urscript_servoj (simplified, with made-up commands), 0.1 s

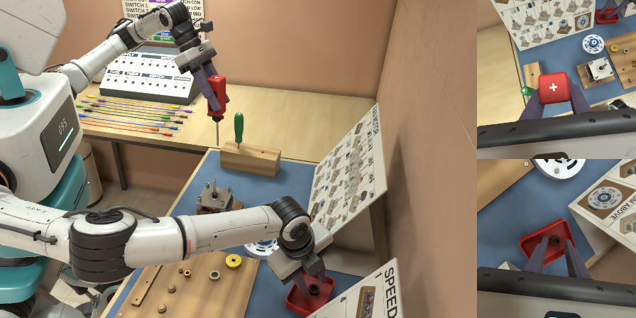R joints 97 30 -114 56 -71 57 -93, 687 -242 35, 31 17 -93, 85 39 36, 36. L joints 114 55 -84 107 99 -83 25, 508 198 276, 43 -25 -87, -50 -87 0, 42. Torso joints 285. Camera 482 -753 716, 7 83 -55, 100 -8 0
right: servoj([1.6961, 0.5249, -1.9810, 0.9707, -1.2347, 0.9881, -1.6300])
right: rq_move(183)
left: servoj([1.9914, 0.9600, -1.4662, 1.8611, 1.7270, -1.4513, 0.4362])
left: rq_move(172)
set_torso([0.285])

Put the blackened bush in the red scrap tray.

right: servoj([1.7645, 0.5479, -1.9896, 1.0471, -1.2494, 1.0296, -1.5559])
right: rq_move(195)
left: servoj([1.9929, 0.9610, -1.4650, 1.8617, 1.7284, -1.4529, 0.4362])
left: rq_move(192)
